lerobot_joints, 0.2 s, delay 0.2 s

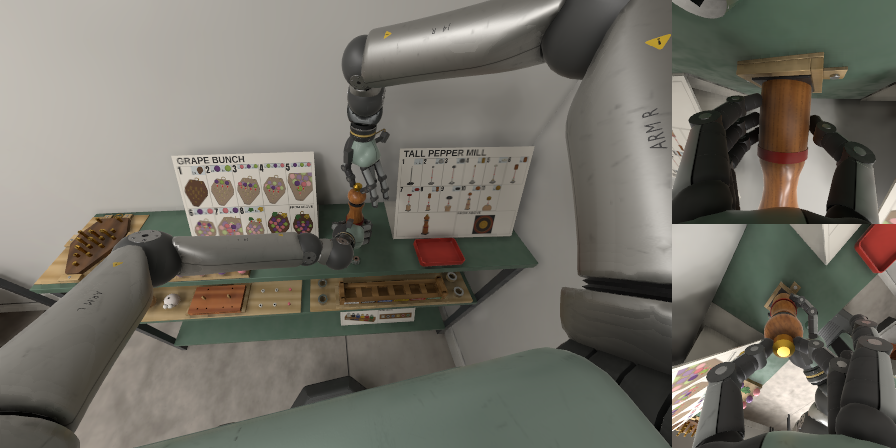R joints 125 19 -131 85 -66 35 -63, 602 -174 228, 0 -1 -100, -82 -57 1, 19, tips 0 -20 144, 23 79 145, 0 17 146, -23 77 145. L joints 70 9 -105 94 -10 -58 11, 596 -171 60, 75 -40 -52, 47 88 0, 51, tips 0 35 145, 23 -32 146, 0 -34 145, -23 -30 146. Torso joints 761. Base. Camera 131 -16 635, 64 -13 -76, -19 -98 0
{"right_j1.pos": 125.2, "right_j2.pos": 19.3, "right_j3.pos": -130.7, "right_j4.pos": 84.8, "right_j5.pos": -66.0, "right_j6.pos": 35.1, "right_j7.pos": -63.5, "right_grip.pos": 15, "right_thumb_x.pos": 0.0, "right_thumb_y.pos": -19.7, "right_thumb_z.pos": 144.5, "right_index_x.pos": 23.0, "right_index_y.pos": 79.5, "right_index_z.pos": 145.0, "right_middle_x.pos": 0.0, "right_middle_y.pos": 17.2, "right_middle_z.pos": 146.4, "right_ring_x.pos": -23.0, "right_ring_y.pos": 77.3, "right_ring_z.pos": 144.9, "left_j1.pos": 70.2, "left_j2.pos": 9.3, "left_j3.pos": -104.7, "left_j4.pos": 93.9, "left_j5.pos": -9.6, "left_j6.pos": -57.8, "left_j7.pos": 11.0, "left_grip.pos": 41, "left_thumb_x.pos": 0.0, "left_thumb_y.pos": 35.5, "left_thumb_z.pos": 144.6, "left_index_x.pos": 23.0, "left_index_y.pos": -31.7, "left_index_z.pos": 146.3, "left_middle_x.pos": 0.0, "left_middle_y.pos": -33.6, "left_middle_z.pos": 145.5, "left_ring_x.pos": -23.0, "left_ring_y.pos": -30.5, "left_ring_z.pos": 146.3, "t1.pos": 761.2, "forward.pos": 0.0, "left.pos": 0.0, "turn_left.pos": 0.0}

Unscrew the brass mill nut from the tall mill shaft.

{"right_j1.pos": 125.0, "right_j2.pos": 19.2, "right_j3.pos": -130.6, "right_j4.pos": 84.7, "right_j5.pos": -66.2, "right_j6.pos": 35.1, "right_j7.pos": -115.6, "right_grip.pos": 4, "right_thumb_x.pos": 0.0, "right_thumb_y.pos": -8.6, "right_thumb_z.pos": 140.6, "right_index_x.pos": 23.0, "right_index_y.pos": 79.3, "right_index_z.pos": 145.1, "right_middle_x.pos": 0.0, "right_middle_y.pos": -1.9, "right_middle_z.pos": 138.7, "right_ring_x.pos": -23.0, "right_ring_y.pos": 77.9, "right_ring_z.pos": 145.0, "left_j1.pos": 70.1, "left_j2.pos": 9.1, "left_j3.pos": -105.5, "left_j4.pos": 93.3, "left_j5.pos": -9.0, "left_j6.pos": -57.4, "left_j7.pos": 10.8, "left_grip.pos": 29, "left_thumb_x.pos": 0.0, "left_thumb_y.pos": 2.6, "left_thumb_z.pos": 133.7, "left_index_x.pos": 23.0, "left_index_y.pos": -14.1, "left_index_z.pos": 142.5, "left_middle_x.pos": 0.0, "left_middle_y.pos": -13.7, "left_middle_z.pos": 140.1, "left_ring_x.pos": -23.0, "left_ring_y.pos": -13.8, "left_ring_z.pos": 141.7, "t1.pos": 760.7, "forward.pos": 0.0, "left.pos": 0.0, "turn_left.pos": 0.0}
